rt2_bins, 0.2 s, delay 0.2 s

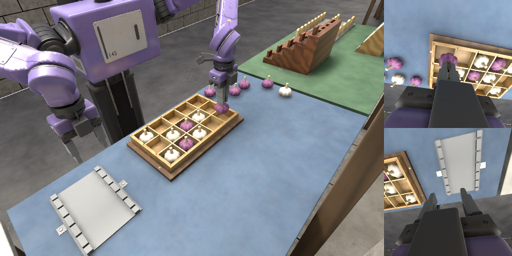R 452 -340 173, 0 0 -100, 1 -100 0, 60. L 516 120 116, 0 1 -100, 2 -100 -1, 8. Base. Camera 933 -426 582, -55 51 -66, 71 70 -5

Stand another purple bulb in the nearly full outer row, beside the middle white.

0 128 128 128 128 128 128 92 128 120 113 128 128 128 240 128 128 128
